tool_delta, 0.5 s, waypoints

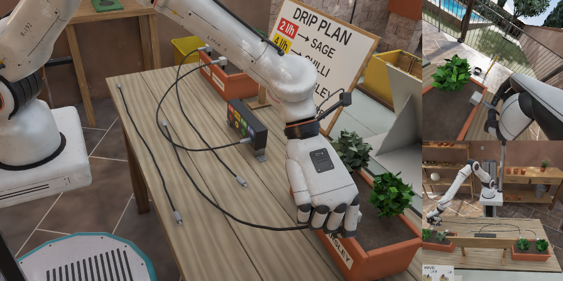R 227 555 471, 9 100 3, 29 0 -96, 0, tips 25 52 154, 26 82 156, 9 64 89, -15 61 79, -31 59 72. Base. Camera 683, 0 59 81, 100 0 0

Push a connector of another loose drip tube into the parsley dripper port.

R507500501500500500500t500504498i500495498m500499501r500500499l501499501 B500500500
